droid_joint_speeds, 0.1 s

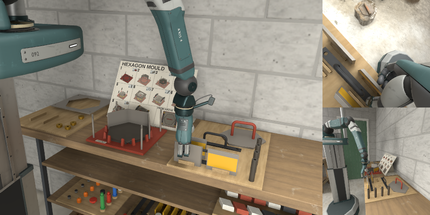R joints -48 78 83 19 142, 405 399 76, 4 60 -80, -5 -80 -60, 18, tips 15 37 124, 23 69 99, 5 71 105. Torso joints 965. Base. Camera 545 -494 553, -25 90 -35, 96 27 3

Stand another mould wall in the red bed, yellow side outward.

[-0.01, 0.01, 0.01, -0.03, 0.01, 0.80, 0.000, 0.000, 0.000, 0.000, 0.000, 0.000, 0.000, 0.000, 0.000, 0.000, 0.000, 0.000, 0.00]
